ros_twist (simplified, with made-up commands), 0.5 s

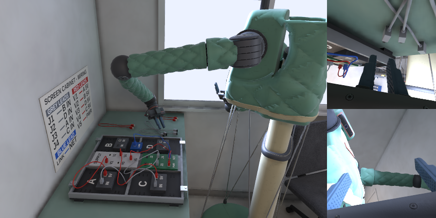R 244 -190 1178, 20 47 86, 98 -15 -14, 110. L 542 107 933, -66 37 -65, -48 -88 -1, 19. Base. Camera -108 1272 1664, 44 -80 -41, -87 -48 1

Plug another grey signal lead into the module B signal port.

right_twist: {linear: {x: 0.000, y: 0.001, z: 0.000}, angular: {x: 0.00, y: 0.00, z: 0.00}}
right_gripper: {position: 0.110}
left_twist: {linear: {x: -0.025, y: 0.016, z: -0.079}, angular: {x: 0.00, y: 0.03, z: -0.13}}
left_gripper: {position: 0.018}
cmd_vel: {linear: {x: 0.000, y: 0.000}, angular: {z: 0.000}}
